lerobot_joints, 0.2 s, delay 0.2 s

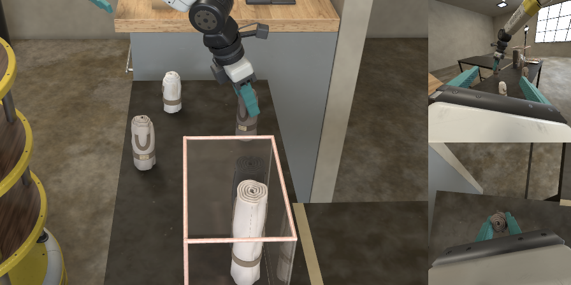R joints -19 62 -32 67 39 40 140, 834 -93 106, 35 12 -93, 33 -95 0, 32. L joints 47 38 6 123 80 78 -3, 547 220 238, 59 -81 -7, -78 -55 -29, 110. Camera 694 -1105 770, 5 80 -60, 100 -5 2
{"right_j1.pos": -18.9, "right_j2.pos": 61.6, "right_j3.pos": -32.3, "right_j4.pos": 67.1, "right_j5.pos": 38.7, "right_j6.pos": 39.9, "right_j7.pos": 139.8, "right_grip.pos": 29, "left_j1.pos": 47.5, "left_j2.pos": 38.2, "left_j3.pos": 6.0, "left_j4.pos": 123.3, "left_j5.pos": 79.5, "left_j6.pos": 77.7, "left_j7.pos": -3.4, "left_grip.pos": 100}

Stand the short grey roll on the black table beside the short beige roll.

{"right_j1.pos": -22.5, "right_j2.pos": 48.2, "right_j3.pos": -29.6, "right_j4.pos": 91.6, "right_j5.pos": 40.3, "right_j6.pos": 29.1, "right_j7.pos": 131.5, "right_grip.pos": 28, "left_j1.pos": 47.5, "left_j2.pos": 38.2, "left_j3.pos": 6.0, "left_j4.pos": 123.2, "left_j5.pos": 79.5, "left_j6.pos": 77.6, "left_j7.pos": -3.4, "left_grip.pos": 100}
